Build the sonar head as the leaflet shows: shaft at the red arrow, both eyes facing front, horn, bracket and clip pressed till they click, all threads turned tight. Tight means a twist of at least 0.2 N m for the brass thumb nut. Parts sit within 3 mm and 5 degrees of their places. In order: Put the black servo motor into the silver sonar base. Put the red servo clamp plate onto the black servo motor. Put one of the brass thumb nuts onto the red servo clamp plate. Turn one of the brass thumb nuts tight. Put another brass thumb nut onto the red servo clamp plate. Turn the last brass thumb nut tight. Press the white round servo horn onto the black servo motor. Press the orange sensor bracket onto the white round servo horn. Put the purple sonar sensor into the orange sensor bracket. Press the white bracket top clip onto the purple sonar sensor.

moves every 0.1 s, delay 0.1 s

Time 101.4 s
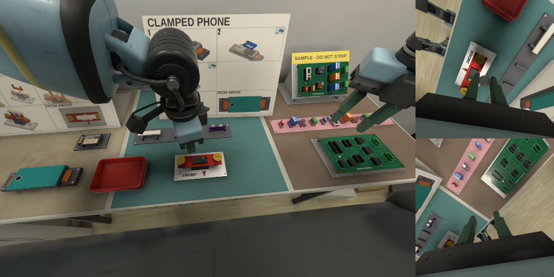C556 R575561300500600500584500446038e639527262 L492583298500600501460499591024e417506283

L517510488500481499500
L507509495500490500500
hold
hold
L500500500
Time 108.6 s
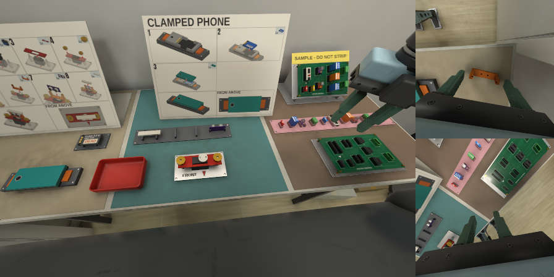C556 R575561300500600500584500446038e639527262 L331597270500600500402500518088e358542197

L500512500
L500506500
L500503500
hold
L500503500500501499460
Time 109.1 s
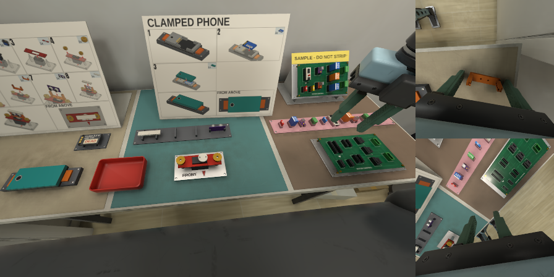C556 R575561300500600500584500446038e639527262 L331602270499600501402499518088e358542197

L500503500500501499460
L500503500500500499460
L501503500499500499460
L501503500499500499490
L501503500500500499490
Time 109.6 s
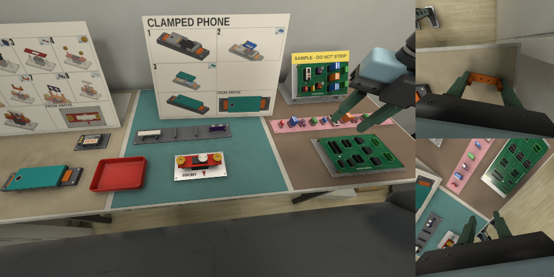C556 R575561300500600500584500446038e639527262 L331602270499600500402499519066e358542197

L501503499500500499490
hold
hold
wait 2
L501489500e501502500
L501474500e501503500
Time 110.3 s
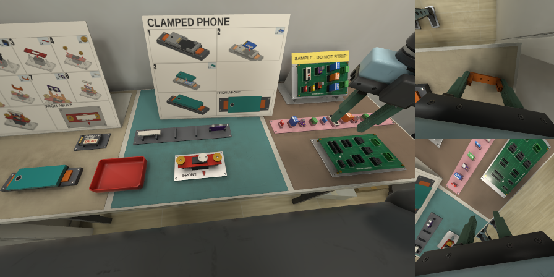C556 R575561300500600500584500446038e639527262 L331602270500600500402500519066e358542197

L503459500
L509454500
L527464504499499500500
L547478507499498500500
L558491508500497500500
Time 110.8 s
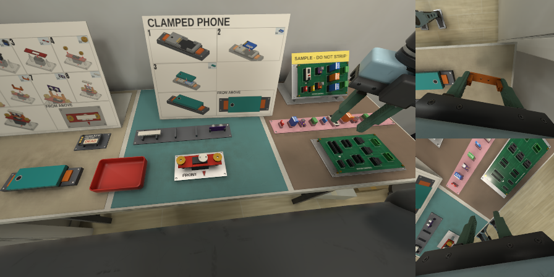C556 R575561300500600500584500446038e639527262 L340582272500600500402500517065e358542197

L562497509500496500500
L563500509500496500500
L563501509500497500500
L564501509500497499500
L564501509500497499500
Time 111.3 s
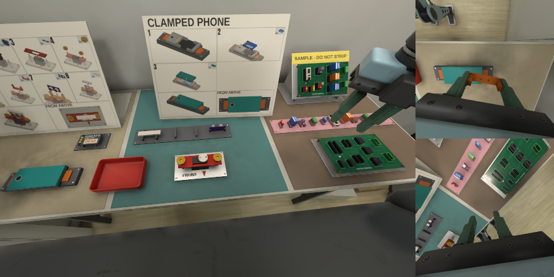C556 R575561300500600500584500446038e639527262 L373581276499600501401499511065e358540200

L564500510500497499500
L563500510500497499500
Re500500499 L564500510500497499500e504483546
L564501509500497500500e508478550
L564500509500496500500
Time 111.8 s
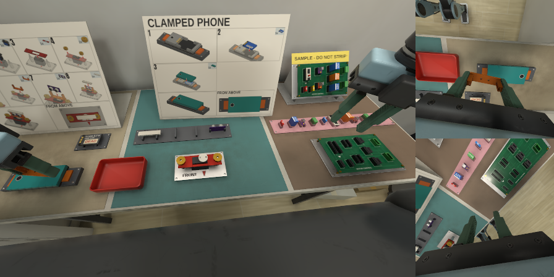C556 R575561300500600500584500446038e639527262 L408581281499600501400499505065e358535219

L564501509500496499500
L564500510500497499500
L563500510500497499500
L564500510500497499500e540483559
L565501509500497499500e547483556
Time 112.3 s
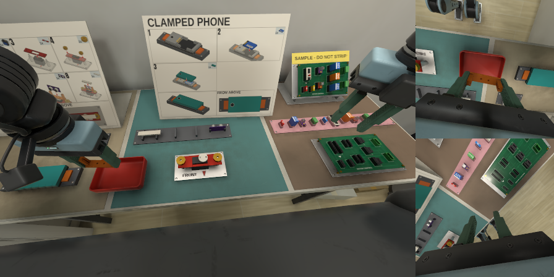C556 R575561300500600500584500446038e639527262 L442581286499600500400499499065e369524251

L564500509500497499500e549486550
L563500509500497499500e554490545
L563500509500496499500e558493540
L563500509500496500500e558493534
L561500509501497500500
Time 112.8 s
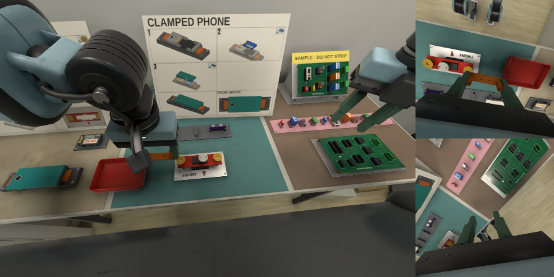C556 R575560300500600500584500446038e639527262 L477581291499600500400499492065e397517278

L555501508501498499500
L539506506500498499500
L523510504
L510508502
hold
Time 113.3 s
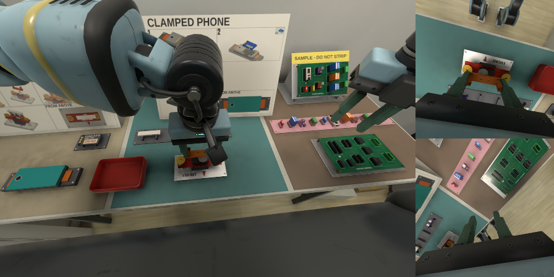C556 R575561300500600500584500446038e639527262 L498584294499600500401499489065e421517288

hold
hold
L501505500
L501509499
L501507499
L500503500501500499500
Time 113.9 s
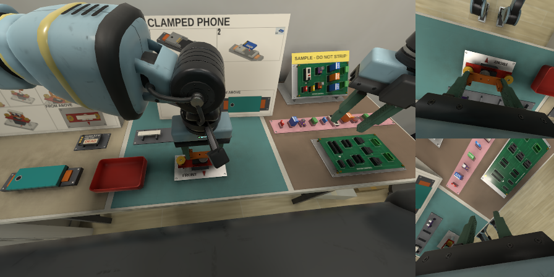C556 R575561300500600500584500446038e639527262 L499586294499600500401499489065e422519289

hold
L500500500500500500500
L500500500
L500503500
L500505499
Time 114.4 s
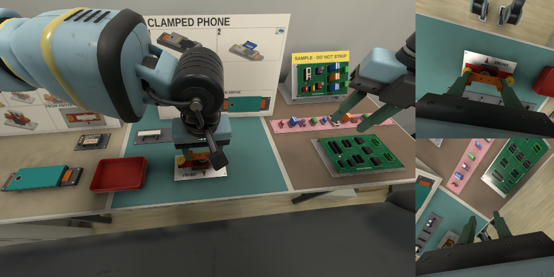C556 R575561300500600500584500446038e639527262 L499587294500600501401500489065e422519289

L500504499
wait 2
L500503500
L500506500
L500508500
L500510500
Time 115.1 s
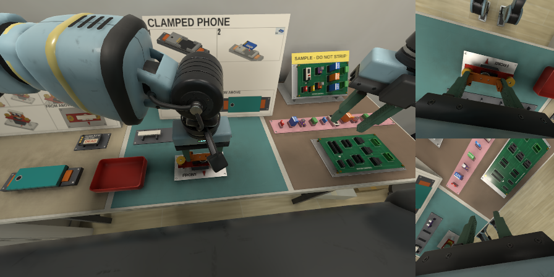C556 R575561300500600500584500446038e639527262 L499588294500600501401500489065e422520289

L500511500
L500509500
L500507500
L500504500
L500500500
L500497500
hold
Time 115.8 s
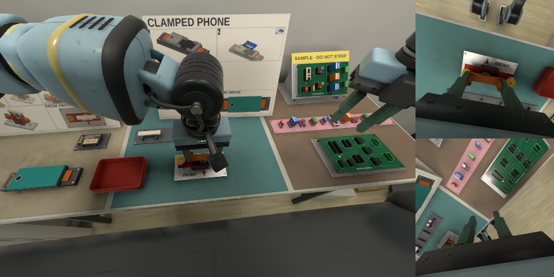C556 R575561300500600500584500446038e639527262 L499588293500600501401500489065e422520289

hold
L500496500500500500515
hold
hold
hold
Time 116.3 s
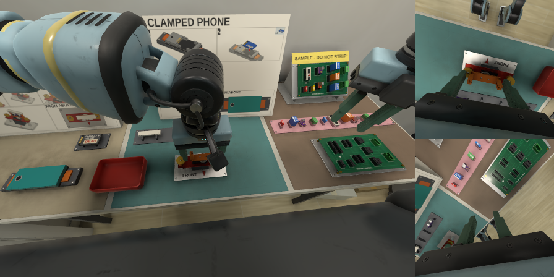C556 R575561300500600500584500446038e639527262 L499587294500600501401500489080e422520289

L500494500
L500482500500499500500
L502474508500489500490
L506473520500473500500e508481496
L510481531499461500487
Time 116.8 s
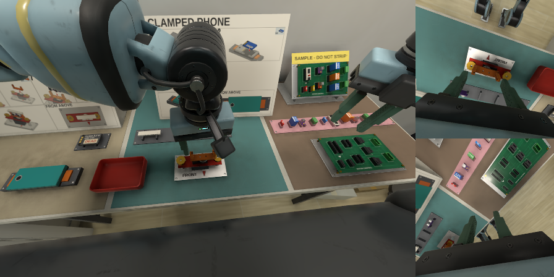C556 R575561300500600500584500446038e639527262 L500579296500600501403500477070e422516288

L512493536499455500500
L512501538500452500489
L512503538500451500500
L512504538500450500490
L512507537500451501500
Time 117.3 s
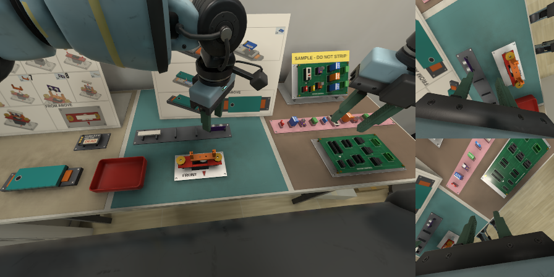C556 R575560300500600500584500446038e639527262 L506576316500600499456500410043e432513289

L511516531501459501496
L507529521501472500500
L503535512500485500500
L501531505500494500500
L501521501
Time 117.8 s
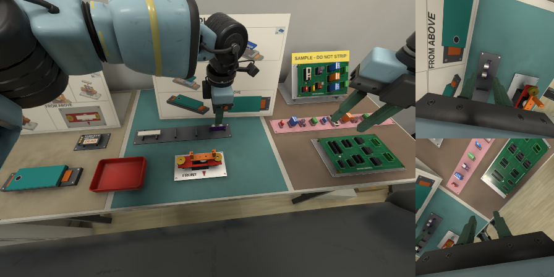C556 R575561300500600500584500446038e639527262 L510589328499600499511499401036e443520291

L500510499
hold
hold
L501509499
L501517498501501500500
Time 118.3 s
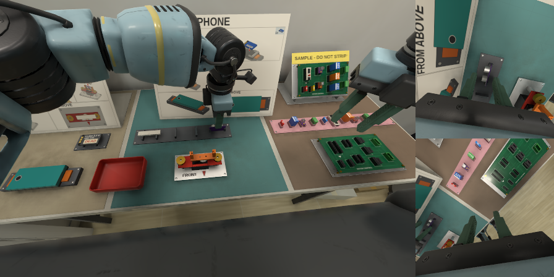C556 R575561300500600500584500446038e639527262 L510593328500600500511500401036e443522292

L501518498
L500514499
L500508500
hold
hold
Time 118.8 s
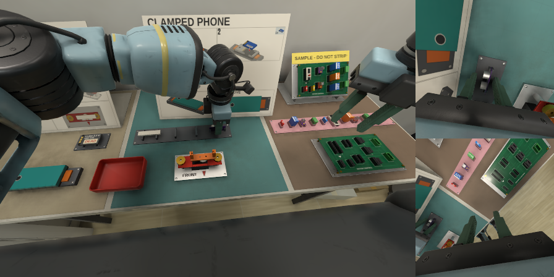C556 R575561300500600500584500446038e639527262 L510600328500600500510501401036e443526292

L500500499500500500465
hold
hold
hold
hold
hold
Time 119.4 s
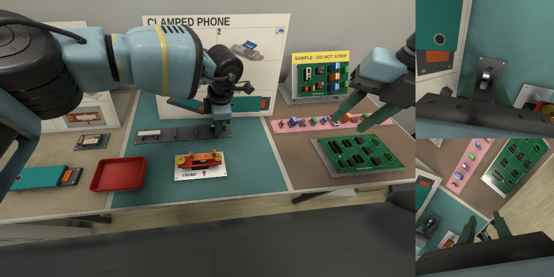C556 R575561300500600500584500446038e639527262 L510600328500600501510501401036e443526292

hold
hold
hold
hold
L500487501
L500472501
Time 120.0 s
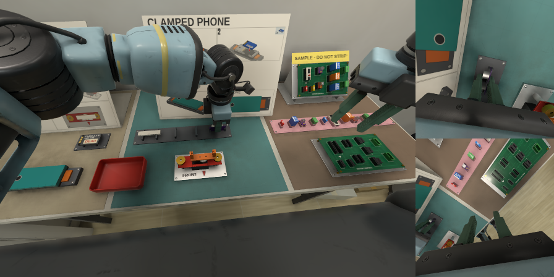C556 R575561300500600500584500446038e639527262 L510600328500600500510500401013e443526292

L500459500
L500453498500502500500
L498455495499513500500
L497462490499526499500e492480494
L495477485500539499500
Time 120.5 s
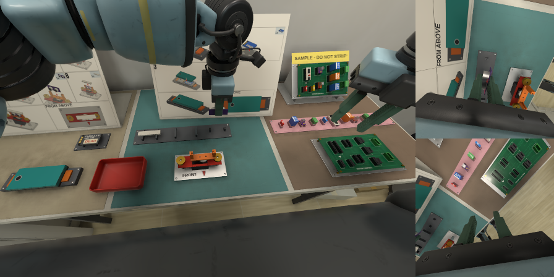C556 R575561300500600500584500446038e639527262 L509577326500600500497500400013e441516290

L494491481500547500500
L494499480500550500500
L493500480500551500500
L493500480500551500500
L494500480500551500500
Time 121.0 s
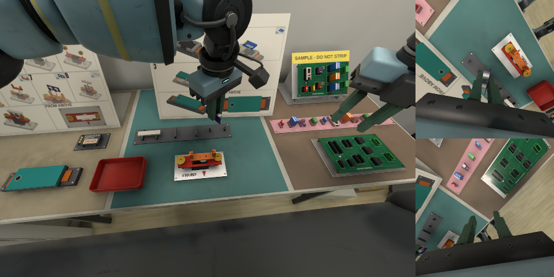C556 R575560300500600500584500446038e639527262 L506573316500600500420500441013e434514289

L494500480500552500500
L493500480500552500500
L493500480500551500500e488503499
L494501480499551500500
L494500480499551500500
